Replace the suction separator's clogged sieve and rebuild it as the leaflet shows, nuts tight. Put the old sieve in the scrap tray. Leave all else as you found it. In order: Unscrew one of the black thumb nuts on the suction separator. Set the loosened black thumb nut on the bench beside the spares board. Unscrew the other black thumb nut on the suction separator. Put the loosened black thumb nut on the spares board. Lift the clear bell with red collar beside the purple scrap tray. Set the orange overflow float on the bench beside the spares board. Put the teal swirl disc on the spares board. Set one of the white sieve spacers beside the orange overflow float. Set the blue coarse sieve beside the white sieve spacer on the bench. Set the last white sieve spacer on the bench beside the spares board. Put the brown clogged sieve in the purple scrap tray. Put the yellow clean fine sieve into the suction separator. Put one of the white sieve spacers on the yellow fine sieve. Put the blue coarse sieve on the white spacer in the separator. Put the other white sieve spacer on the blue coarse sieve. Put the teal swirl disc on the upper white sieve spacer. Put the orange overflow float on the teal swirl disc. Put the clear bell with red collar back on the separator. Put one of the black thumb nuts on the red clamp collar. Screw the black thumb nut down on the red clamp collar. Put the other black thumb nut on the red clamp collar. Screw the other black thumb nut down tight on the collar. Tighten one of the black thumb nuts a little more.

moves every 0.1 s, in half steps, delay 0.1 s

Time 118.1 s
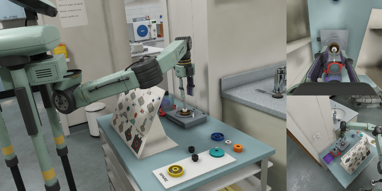C518 R544595532501600500411500454035e499546453

R492500519
hold
R500500500
hold
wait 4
Re498490502
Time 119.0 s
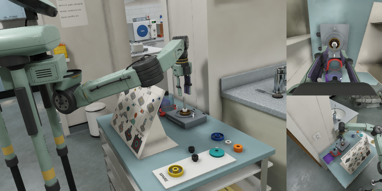C518 R542594536500600500411500454035e500545457

Re489464502
Re483444504
Re478438507
Re477440511
Re476442515
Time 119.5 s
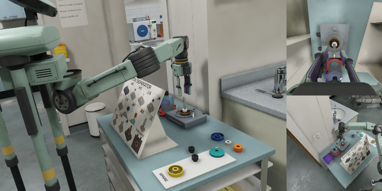C518 R542595536500600500411500454035e496535458

Re481456512
hold
hold
hold
R500516500e507516495
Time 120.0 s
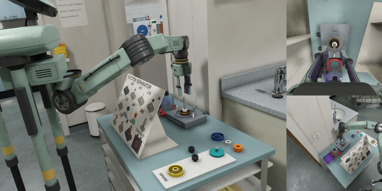C518 R542594536500600500411500454035e493526460

R500534500e517538489
R500554498500500502500e526560485
R500562500e528576484
R498566500e523572487
R498566500e514552491
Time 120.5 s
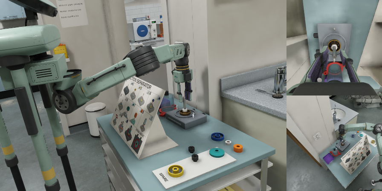C518 R542606536499600500411499454035e499542457

R500552500
R500534500
R500516500
hold
hold
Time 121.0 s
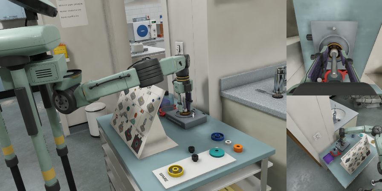C518 R542617536500600500411500454035e500547456

R500500500500500500478
hold
hold
hold
hold
hold
